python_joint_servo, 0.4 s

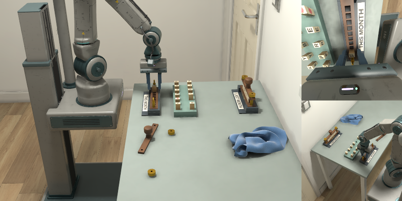R joints -43 -3 -51 142 -3 41 -96, 336 -44 834, 0 0 -100, -100 -1 0, 34. Torso joints 369. Camera 405 -1619 1594, -5 88 -47, 100 3 -4
arm.servo_j([-0.743, -0.054, -0.885, 2.472, -0.058, 0.708, -1.674])
arm.gripper.move(0.034)
torso.move(0.369)

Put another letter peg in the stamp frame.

arm.servo_j([-0.728, -0.123, -0.863, 2.381, -0.119, 0.847, -1.627])
